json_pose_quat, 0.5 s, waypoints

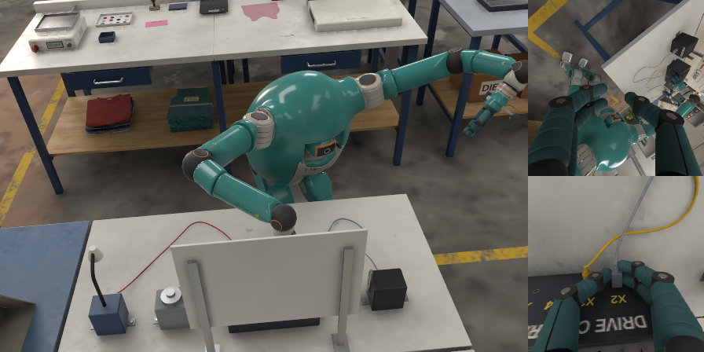R 556 -384 51, 11 2 -99, 41 91 6, 8, tips 0 -13 144, 12 10 146, -12 14 146. L 478 338 247, -9 -63 -77, 52 -69 50, 23, tips 0 21 145, 12 -20 147, -12 -19 146. Base. Camera 1350 -842 1207, -69 34 -64, 48 88 -5
{"right": {"position": [0.556, -0.384, 0.051], "rotation": [0.051, 0.211, 0.976, 0.020], "gripper": 0.008, "thumb": [0.000, -0.013, 0.144], "index": [0.012, 0.010, 0.146], "middle": [-0.012, 0.014, 0.146]}, "left": {"position": [0.478, 0.338, 0.247], "rotation": [0.312, 0.910, 0.239, -0.132], "gripper": 0.023, "thumb": [0.000, 0.021, 0.145], "index": [0.012, -0.020, 0.147], "middle": [-0.012, -0.019, 0.146]}, "base": [0.000, 0.000, 0.000]}

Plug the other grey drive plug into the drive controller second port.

{"right": {"position": [0.555, -0.383, 0.053], "gripper": 0.025, "thumb": [0.000, -0.021, 0.145], "index": [0.012, 0.021, 0.147], "middle": [-0.012, 0.020, 0.146]}, "left": {"position": [0.477, 0.339, 0.247], "thumb": [0.000, 0.021, 0.146]}}
